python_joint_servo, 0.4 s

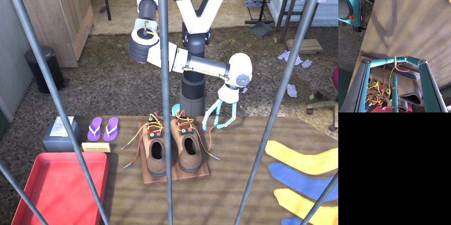R joints 86 16 -101 90 -104 90 -96, 491 -8 881, 9 -24 -97, 98 -12 12, 39, tips 0 -8 198, 8 6 198, -52 30 199. Torso joints 403. Base. Camera 1298 -304 1835, -69 8 -72, 14 99 -2
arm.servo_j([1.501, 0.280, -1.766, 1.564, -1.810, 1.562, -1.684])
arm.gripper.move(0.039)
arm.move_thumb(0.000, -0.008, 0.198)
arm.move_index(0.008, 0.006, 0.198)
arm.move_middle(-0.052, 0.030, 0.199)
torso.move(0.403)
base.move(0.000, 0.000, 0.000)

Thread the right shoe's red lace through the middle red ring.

arm.servo_j([1.432, 0.272, -1.797, 1.520, -1.861, 1.491, -1.691])
arm.gripper.move(0.025)
arm.move_thumb(0.000, -0.004, 0.197)
arm.move_index(0.005, 0.001, 0.197)
arm.move_middle(-0.051, 0.030, 0.200)
